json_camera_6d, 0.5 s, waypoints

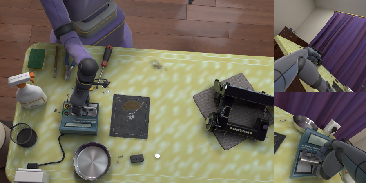R -222 63 1286, -2 39 92, -52 78 -35, 31, tips 16 16 106, 26 63 107, 7 63 107. L 192 -425 1384, -53 80 -29, -84 -43 33, 83, tips 17 11 104, 26 -92 107, 7 -92 107. Camera 1302, 7 -34 -94
{"right": {"position": [-0.222, 0.063, 1.286], "rotation": [0.854, 0.486, -0.185, -0.519, 0.781, -0.347], "gripper": 0.031, "thumb": [0.016, 0.016, 0.106], "index": [0.026, 0.063, 0.107], "middle": [0.007, 0.063, 0.107]}, "left": {"position": [0.192, -0.425, 1.384], "rotation": [-0.140, -0.412, -0.900, -0.839, -0.433, 0.329], "gripper": 0.083, "thumb": [0.017, 0.011, 0.104], "index": [0.026, -0.092, 0.107], "middle": [0.007, -0.092, 0.107]}}

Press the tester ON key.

{"right": {"position": [-0.231, 0.053, 1.238], "rotation": [0.881, 0.442, -0.170, -0.466, 0.748, -0.473], "gripper": 0.030, "thumb": [0.016, 0.017, 0.106], "index": [0.026, 0.063, 0.106], "middle": [0.007, 0.062, 0.106]}, "left": {"position": [0.192, -0.425, 1.384], "rotation": [-0.142, -0.413, -0.899, -0.838, -0.433, 0.331], "gripper": 0.083, "thumb": [0.017, 0.011, 0.104], "index": [0.026, -0.092, 0.107], "middle": [0.007, -0.092, 0.107]}}
